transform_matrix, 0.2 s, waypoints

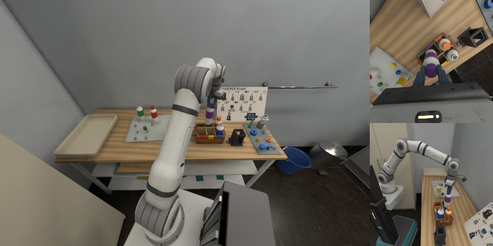R -10 -623 280, 0 0 -100, -96 29 0, 28. Base. Head -72 43. Camera -52 71 750, 23 -70 -68, -95 -31 0
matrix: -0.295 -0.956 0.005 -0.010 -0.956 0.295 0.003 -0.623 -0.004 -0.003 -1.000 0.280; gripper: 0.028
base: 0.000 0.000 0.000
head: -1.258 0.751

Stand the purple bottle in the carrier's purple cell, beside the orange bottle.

matrix: -0.294 -0.956 0.000 -0.023 -0.956 0.294 0.002 -0.625 -0.002 0.001 -1.000 0.279; gripper: 0.000
